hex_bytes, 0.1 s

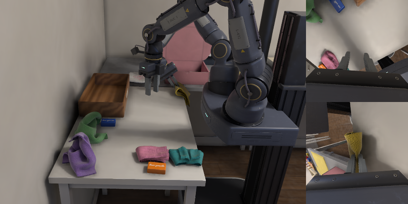R 144 561 1419, 60 80 1, -80 60 -1, 8. L 10 428 1025, 0 100 0, 64 1 77, 38. Base. Camera 1371, 1 42 91, 100 -3 0

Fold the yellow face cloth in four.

7FD8527CC81480A7F8F41800800800800800800A7C800800800
